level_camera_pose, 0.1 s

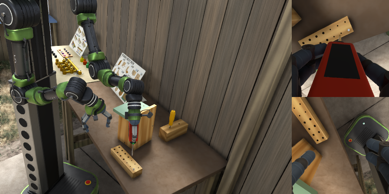R -156 673 895, 6 99 12, -96 9 -28, 79, tips 0 -49 145, 12 48 147, -12 48 147. L 16 698 878, 5 100 0, 13 0 -99, 35, tips 0 25 144, 12 -27 146, -12 -26 146. Base. Camera 1781, 5 48 88, 99 -11 0
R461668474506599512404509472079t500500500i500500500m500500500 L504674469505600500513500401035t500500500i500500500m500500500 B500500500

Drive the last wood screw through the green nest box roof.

R461668474506599512404510472080m500499500 L507682462500600500507500400020t500460477i500534487m500534486
